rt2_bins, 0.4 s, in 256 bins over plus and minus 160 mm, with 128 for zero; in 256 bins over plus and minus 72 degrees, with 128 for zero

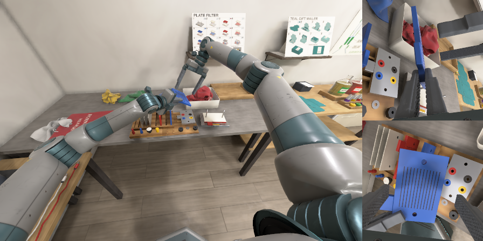R 794 -275 258, 3 45 -89, 2 -89 -45, 120. L 725 -212 229, 57 -71 -42, -4 -53 85, 10. Base. Head -18 41. Camera 138 -28 611, 72 -24 -66, -31 -95 0

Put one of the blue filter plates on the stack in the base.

0 128 128 128 128 128 128 16 129 126 128 125 128 128 254 128 128 128 128 128
